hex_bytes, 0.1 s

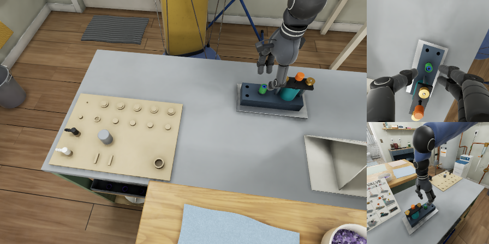R 272 559 478, 0 100 2, -9 -2 100, 46, tips 0 -35 177, 15 34 178, -15 34 178. Base. Camera 704, -2 88 48, 100 2 0

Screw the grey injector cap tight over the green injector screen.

8A77E677B800800800ADB800800800800800800800800800800800800
